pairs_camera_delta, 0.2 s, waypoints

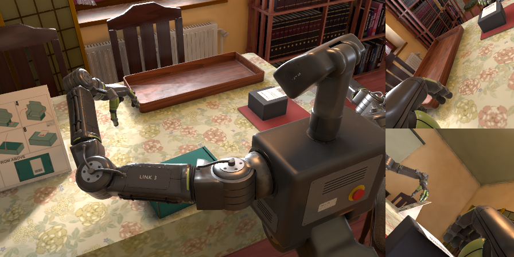R 384 -161 1399, -81 55 22, -54 -54 -65, 28, tips 15 25 125, 21 68 126, 4 68 125, -12 69 122, -28 71 110. L -223 -51 1143, 14 71 69, -53 64 -56, 85, tips 15 3 124, 24 -97 126, 6 -96 126, -10 -40 66, -22 -39 59. Base. Camera 1544, -5 -81 -58

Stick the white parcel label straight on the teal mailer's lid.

R: position x=-10 y=+5 z=-2 rotation rx=-0.3 ry=-0.8 rz=+1.0 grip=+1 thumb thumb_x=+0 thumb_y=+0 thumb_z=+0 index index_x=+0 index_y=+0 index_z=+0 middle middle_x=+0 middle_y=-1 middle_z=-1 little little_x=+0 little_y=+0 little_z=-1 | L: position x=+0 y=+0 z=+0 grip=+1 thumb thumb_x=+0 thumb_y=+0 thumb_z=+0 index index_x=+0 index_y=+1 index_z=+0 middle middle_x=+0 middle_y=+0 middle_z=+0 little little_x=+0 little_y=+0 little_z=+0 | base forward=+0 left=+0 turn_left=+0.0
